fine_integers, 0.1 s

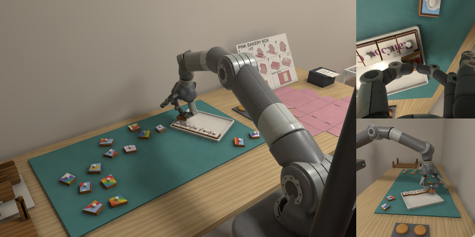R 829 -197 62, 18 -5 -98, 97 16 17, 5, tips 0 -17 158, 30 108 171, 0 12 160, -30 96 176. Base. Camera -216 596 806, 70 -51 -51, -59 -81 0
82889,-19683,6173,19333,22519,1175,508,0,-1659,15802,3034,10751,17065,0,1179,16013,-3034,9593,17612,0,0,0

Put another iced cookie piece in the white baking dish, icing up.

82902,-19685,5258,19321,22486,1198,0,0,-1158,15498,3034,10825,17034,0,424,15536,-3034,9565,17626,2,0,1
